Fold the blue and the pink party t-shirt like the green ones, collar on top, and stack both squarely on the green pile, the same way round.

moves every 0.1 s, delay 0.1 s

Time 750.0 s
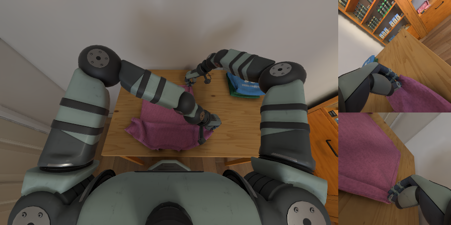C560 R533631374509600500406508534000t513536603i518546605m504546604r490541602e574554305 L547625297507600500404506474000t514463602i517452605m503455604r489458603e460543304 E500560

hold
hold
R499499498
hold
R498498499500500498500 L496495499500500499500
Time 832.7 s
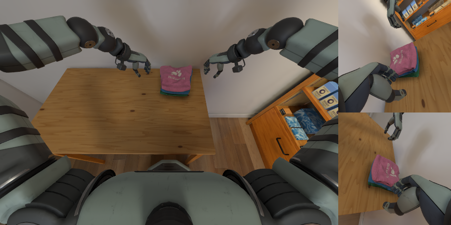C560 R549593355500600500423500564032t512517604i517562606m503562605r489562603e601535280 L469593356500600500418500442032t512483605i518438605m504438606r489438602e409530286 E500560

hold
hold
R496494506500504500500
R491488513500509500500
R488484518500512500500
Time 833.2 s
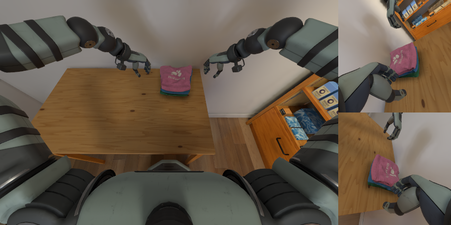C560 R549592357500600500425500566032t512517604i517562606m503562605r489562603e600535281 L469593356500600500418500442032t512483605i518438605m504438606r489438602e409530286 E500560

R487482521500514500500
R486480523500515500500
R485480523500515500500 L500499499
R485479524500516500500
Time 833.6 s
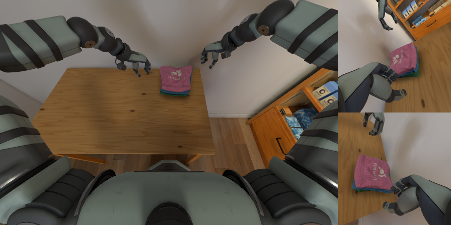C560 R544585366500600500439500579032t512517604i517562606m503562605r489562603e591530286 L469593356500600500418500442032t512483605i518438605m504438606r489438602e409530286 E500560

R485479525501516500500
R485478525501516500500
R486479525500516500500
R487481523500515500500
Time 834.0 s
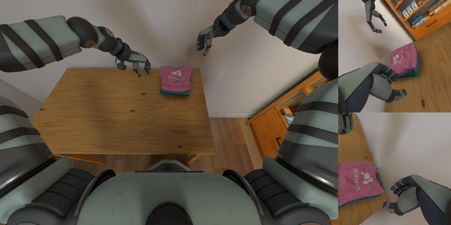C560 R537576377500600500460500592032t512517604i517562606m503562605r489562603e576526291 L470593356500600500418500442032t512483605i518438605m504438606r489438602e409530286 E500560

R487483521500514500500
R490485519500513500500
R491487516500511500500
R495490508501506500500
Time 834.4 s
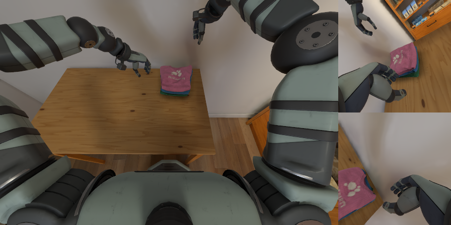C560 R532569387500600499480501598032t512517604i517562606m503562605r489562603e556528297 L470593356500600500418500442032t512483605i518438605m504438606r489438602e409530286 E500560

R498495501
hold
hold
hold
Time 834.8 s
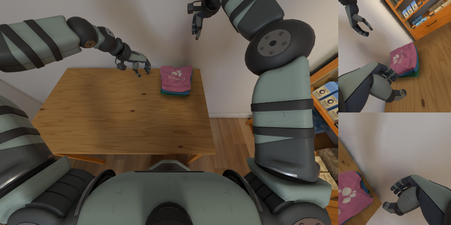C560 R530566390500600500485500599032t512517604i517562606m503562605r489562603e548530298 L470593356500600500418500442032t512483605i518438605m504438606r489438602e409530286 E500560

hold
R501501498
R502501497
hold
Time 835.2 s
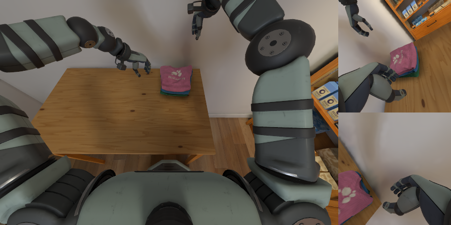C560 R530566390500600500485500599032t512517604i517562606m503562605r489562603e549530298 L470593356500600500418500442032t512483605i518438605m504438606r489438602e409530286 E500560

R502500497
hold
hold
R504500491t500498500i500502500m500502500r500502500 L498497496500499500500t500502500i500498500m500498500r500498500
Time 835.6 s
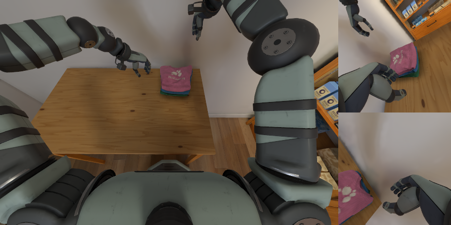C560 R531567389500600500485500599032t512517604i517562606m503562605r489562603e549530298 L470593356500600500418500442032t512483605i518438605m504438606r489438602e409530286 E500560

R508500483500498500500m500501500 L495494492500497500500i500499500m500499500r500499500
R511499478500497500500t500496500i500504500m500504500r500504500e533491492 L494492490500496500500t501504500i500496500m500496500r500496500
R512500476500497500500t500499500i500501500m500501500r500501500 L494492489500496500500t501501500i500499500m500499500r500499500
R512501476500497500500t500496500i500504500m500504500r500504500 L493492489500496500500t500504500i500496500m500496500r500496500
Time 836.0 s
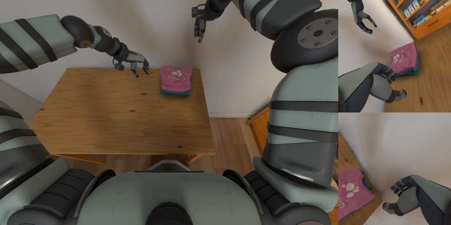C560 R533567384500600500483500599036t512515604i518564606m503564605r489564603e559526295 L468591354500600500420500439036t512485605i518436605m504436606r489436602e407529284 E500560

R512501475500496500500t500499500i500501500m500501500r500501500 L491492489500496500500t500501500i500499500m500499500r500499500e491501492
R512500474500496500500t500495500i500504500m500504500r500504500 L491491489500496500500t500504500i500496500m500496500r500496500
R513500472500496500500t501499500i500501500m500501500r501501500 L490491488500496500500t500501500i500499500m500499500r500499500
R514500471500496500500t501496500i500504500m500504500r501504500 L490490487500495500500t500504500i500496500m500496500r500496500
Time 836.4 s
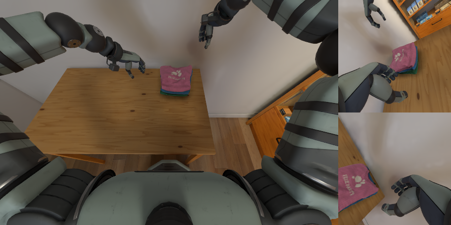C560 R538567374500600500478500598042t512512604i518566606m503567605r489567603e574523289 L464588350500600500424500435041t513487605i518434605m504433606r489433602e402529279 E500560

R514501471500496500500t500499500i500501500m500501500r500501500 L490490486500495500500t500501500i500499500m500499500r500499500
R514501471500496500500t500496500i500504500m500504500r500504500 L490489486500495500500t500504500i500496500m500496500r500496500
R514501471500495500500t500499500i500501500m500501500r500501500 L490490487500495500500t500501500i500499500m500499500r500499500
R515501471499495500500t500496500i500504500m500504500r500504499 L490490487500495500500t500505500i500496500m500496500r500496500
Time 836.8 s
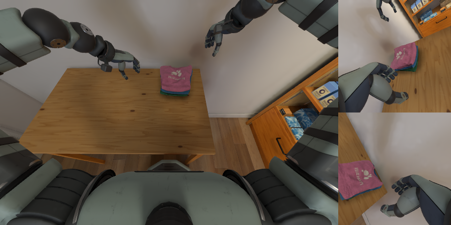C560 R544568362500600501472499596048t513509604i518569606m503570605r490570603e588522281 L459584345500600500429500429047t512490605i518431605m504431606r489430602e398527273 E500560

R514501471499496500500t500498500i500501500m500501500r500501499e524507484 L490490487499495500500t500502500i500499500m500499500r500499500
R514500471500496500500t500495500i500504500m500504500r500504500e523508484 L490490487499496501500t500505500i500496500m500496500r500496500
R513500472500496500500t500498500i500501500m500501500r500501500e521508483 L490490488500496500500t500502500i500499500m500499500r500499500
R513500474500496500500t500496500i500504500m500504500r500504500 L491491488500496500500t500505500i500496500m500496500r500496500
